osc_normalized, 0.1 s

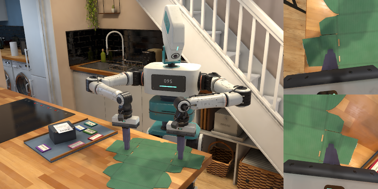R 479 -126 945, 0 1 -100, 1 -100 -1, 0. L 488 151 945, 0 0 -100, 0 -100 0, 0. Base. Camera 1602 373 1608, -90 -33 -30, -34 94 -2

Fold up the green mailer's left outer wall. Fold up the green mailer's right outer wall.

[0.039, -0.019, 0.000, 0.000, 0.000, 0.000, 0.99, 0.008, -0.017, 0.000, 0.000, 0.000, 0.000, 1.00, 0.000, 0.000, 0.000]
